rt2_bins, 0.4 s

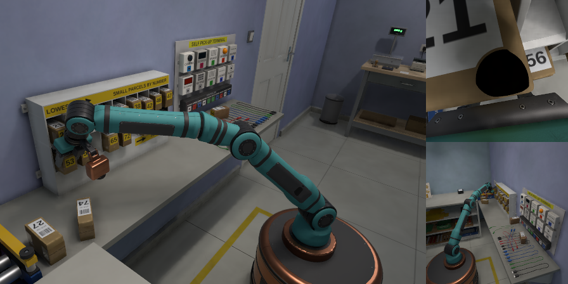R 1028 425 155, 47 -18 -87, -36 -93 0, 57. Base. Camera 386 1201 728, 15 -88 -46, -97 -21 9

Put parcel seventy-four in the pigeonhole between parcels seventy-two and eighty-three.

0 118 132 128 128 128 128 123 128 128 128
